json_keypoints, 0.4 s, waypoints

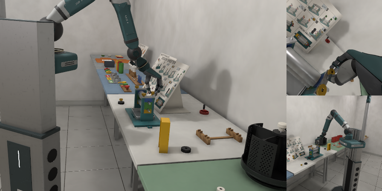R 385 -404 1031, 0 -3 -100, 62 -78 2, 16, tips 15 29 124, 22 61 126, 4 59 125. Base. Camera -943 -892 1389, 89 37 -26, 39 -92 6
{"arm": {"points": [384.6, -401.1, 1151.1, 373.3, -389.9, 1030.8, 395.8, -418.4, 1031.5], "thumb": [14.7, 28.6, 124.4], "index": [21.8, 61.0, 125.8], "middle": [3.7, 58.8, 125.4]}, "base": [0.0, 0.0, 0.000]}

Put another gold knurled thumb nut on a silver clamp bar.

{"arm": {"points": [384.6, -401.0, 1143.5, 378.1, -395.4, 1023.4, 391.6, -412.4, 1023.8], "thumb": [17.2, 40.6, 121.4], "index": [20.8, 51.0, 122.8], "middle": [3.9, 56.4, 124.4]}}
